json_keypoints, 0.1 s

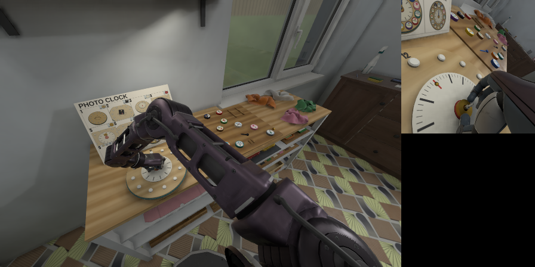R 520 -43 34, 0 -3 -100, 8 -100 3, 11, tips 12 22 91, 14 55 92, 6 36 56, -8 35 50, -18 34 46. Base. Camera 123 -42 556, 64 -37 -67, -50 -87 0
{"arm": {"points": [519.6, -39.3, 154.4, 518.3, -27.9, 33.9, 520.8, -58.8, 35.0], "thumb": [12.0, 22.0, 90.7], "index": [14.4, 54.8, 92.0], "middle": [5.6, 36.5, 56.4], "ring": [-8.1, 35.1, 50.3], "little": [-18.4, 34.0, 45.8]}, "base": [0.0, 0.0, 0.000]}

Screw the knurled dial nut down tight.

{"arm": {"points": [519.5, -39.3, 152.9, 518.4, -33.5, 32.6, 520.0, -53.5, 33.3], "thumb": [16.0, 31.0, 87.7], "index": [16.4, 44.8, 88.0], "middle": [5.6, 36.5, 56.2], "ring": [-8.1, 35.4, 50.0], "little": [-17.3, 34.0, 44.8]}, "base": [0.1, -0.1, 0.000]}
